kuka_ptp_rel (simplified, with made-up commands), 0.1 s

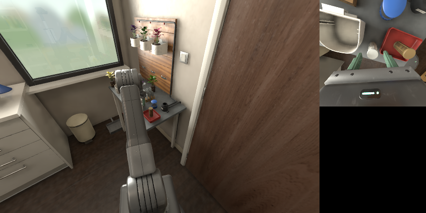R joints -4 64 43 0 73 -135, 760 -14 102, 0 0 -100, -65 -76 0, 64. Torso joints 421. Camera -82 -17 715, 77 -15 -62, -20 -98 0

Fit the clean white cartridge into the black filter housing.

PTP_REL {A1 -0.01, A2 0.50, A3 0.16, A4 0.00, A5 -0.58, A6 0.13}
GRIP(55.5)
